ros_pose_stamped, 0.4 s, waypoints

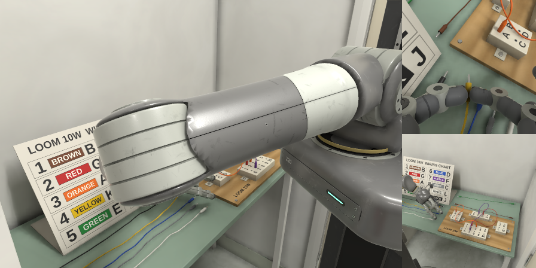R 294 -399 45, -47 -52 -72, -85 50 19, 2, tips 0 -14 158, 30 96 176, 0 11 160, -30 98 175. Base. Camera 464 377 562, -27 -88 -38, -96 29 1
pose: {position: {x: 0.2938, y: -0.3991, z: 0.0449}, orientation: {x: 0.491, y: -0.786, z: 0.103, w: 0.361}}
gripper: {position: 0.0015}
thumb: {thumb_x: 0.0000, thumb_y: -0.0141, thumb_z: 0.1575}
index: {index_x: 0.0303, index_y: 0.0964, index_z: 0.1758}
middle: {middle_x: 0.0000, middle_y: 0.0108, middle_z: 0.1602}
ring: {ring_x: -0.0303, ring_y: 0.0983, ring_z: 0.1749}
base: {forward: 0.0000, left: 0.0000, turn_left: 0.000}

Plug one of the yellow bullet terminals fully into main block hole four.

pose: {position: {x: 0.2794, y: -0.4041, z: 0.0796}, orientation: {x: 0.461, y: -0.829, z: 0.066, w: 0.310}}
gripper: {position: 0.0003}
thumb: {thumb_x: 0.0000, thumb_y: -0.0080, thumb_z: 0.1545}
index: {index_x: 0.0303, index_y: 0.0945, index_z: 0.1763}
middle: {middle_x: 0.0000, middle_y: 0.0028, middle_z: 0.1563}
ring: {ring_x: -0.0303, ring_y: 0.0942, ring_z: 0.1766}
